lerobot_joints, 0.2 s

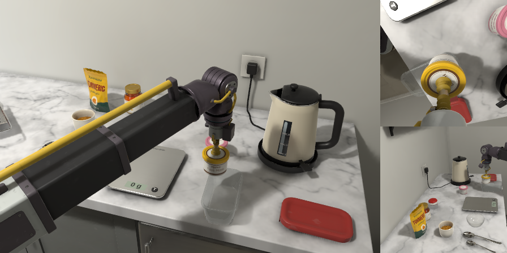R joints 75 98 140 161 0 -98 -113, 247 -747 1042, 0 0 -100, 62 -79 0, 0. Torso joints 627. Camera -372 -346 1589, 75 -39 -54, -47 -88 0
{"j1.pos": 75.3, "j2.pos": 98.0, "j3.pos": 139.6, "j4.pos": 160.7, "j5.pos": 0.2, "j6.pos": -98.1, "j7.pos": -113.4, "grip.pos": 0, "t1.pos": 626.6}

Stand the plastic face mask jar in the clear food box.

{"j1.pos": 79.0, "j2.pos": 98.3, "j3.pos": 122.6, "j4.pos": 143.4, "j5.pos": 0.2, "j6.pos": -98.4, "j7.pos": -119.6, "grip.pos": 0, "t1.pos": 626.6}
